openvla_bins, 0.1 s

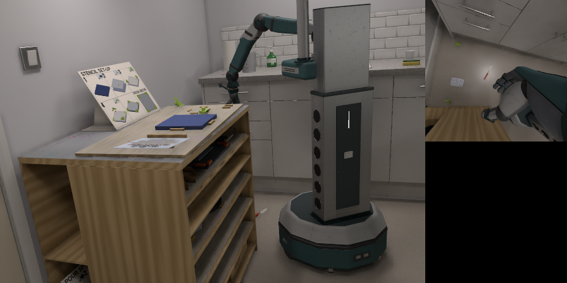R 101 -161 2283, -41 91 -10, 70 39 60, 55, tips 15 12 124, 21 82 125, 4 82 125. Base. Camera 1227, -9 -96 -28

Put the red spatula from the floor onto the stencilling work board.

129 135 130 128 128 128 146 128 128 128 128 128 128 128 128 128 128 128 128
